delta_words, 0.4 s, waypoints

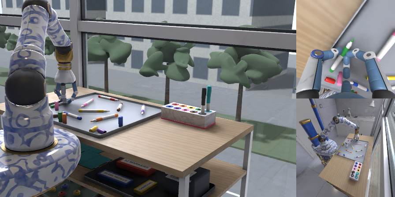R -358 426 1531, 0 100 0, 86 0 -50, 7, tips 0 -17 143, 6 6 140, -6 7 140. Base. Camera 1222, 1 25 97, 100 -2 0

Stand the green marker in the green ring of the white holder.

R right 0 tipaway 0 close 7t500516492i487489491m513490491 B500500500
